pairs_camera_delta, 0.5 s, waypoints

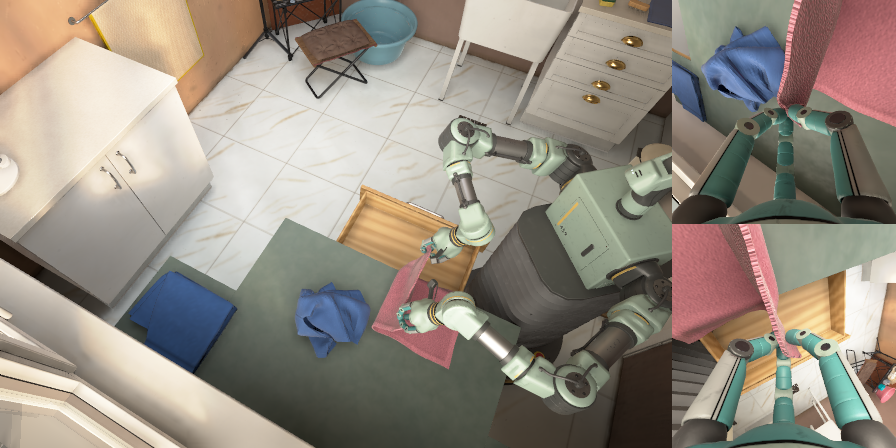R 294 87 1323, -36 32 88, -25 -94 24, 1, tips 0 -7 148, 8 6 148, -7 3 148. L 195 275 1216, -44 27 86, 87 -10 48, 1, tips 0 15 146, 3 -3 148, -7 -1 147. Base. Camera 2183, 0 -49 -87

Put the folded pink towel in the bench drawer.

R: position x=+62 y=+43 z=+19 rotation rx=-0.2 ry=+0.6 rz=-0.3 grip=+47 thumb thumb_x=+0 thumb_y=+31 thumb_z=-23 index index_x=-39 index_y=-24 index_z=-38 middle middle_x=+39 middle_y=-21 middle_z=-38 | L: position x=+61 y=+44 z=+19 rotation rx=+0.0 ry=+0.4 rz=-0.3 grip=+42 thumb thumb_x=+0 thumb_y=-29 thumb_z=-18 index index_x=-36 index_y=+22 index_z=-37 middle middle_x=+37 middle_y=+18 middle_z=-35 | base forward=+0 left=+0 turn_left=+0.0
